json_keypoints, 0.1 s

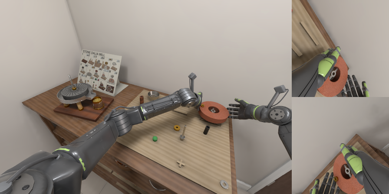R 710 -87 144, 25 95 -18, 72 -30 -62, 30, tips 56 104 74, 27 144 96, 4 154 102, -17 145 97, -41 123 85. L 704 -42 143, 44 -88 -17, -64 -44 62, 30, tips 55 -104 74, 27 -144 97, 5 -153 102, -16 -145 98, -39 -123 85. Base. Head 28 36. Camera 105 40 527, 72 38 -59, 47 -89 0
{"right": {"points": [681.0, -200.9, 165.2, 692.5, -79.0, 159.3, 728.4, -94.1, 128.2], "thumb": [55.8, 103.8, 74.0], "index": [26.9, 143.6, 96.5], "middle": [4.1, 153.7, 102.1], "ring": [-16.9, 144.9, 97.3], "little": [-40.5, 122.9, 85.1]}, "left": {"points": [651.6, 63.7, 163.5, 688.4, -53.0, 158.3, 720.3, -31.1, 127.3], "thumb": [55.2, -103.7, 74.0], "index": [26.9, -143.6, 96.6], "middle": [4.7, -153.0, 102.1], "ring": [-16.4, -144.7, 97.7], "little": [-39.4, -122.8, 85.3]}, "base": [0.0, 0.0, 0.000], "head": [0.484, 0.621]}

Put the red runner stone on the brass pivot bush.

{"right": {"points": [676.7, -177.6, 173.3, 684.2, -55.3, 175.2, 720.4, -67.0, 143.5], "thumb": [55.6, 103.8, 74.7], "index": [27.2, 143.3, 96.6], "middle": [4.4, 153.3, 101.5], "ring": [-16.9, 123.9, 115.3], "little": [-36.5, 110.9, 96.1]}, "left": {"points": [647.4, 56.6, 172.8, 679.8, -61.5, 176.5, 713.1, -43.0, 144.8], "thumb": [54.9, -104.0, 74.1], "index": [26.9, -143.6, 96.5], "middle": [4.8, -153.2, 101.9], "ring": [-16.4, -129.8, 111.5], "little": [-36.6, -110.3, 97.0]}}
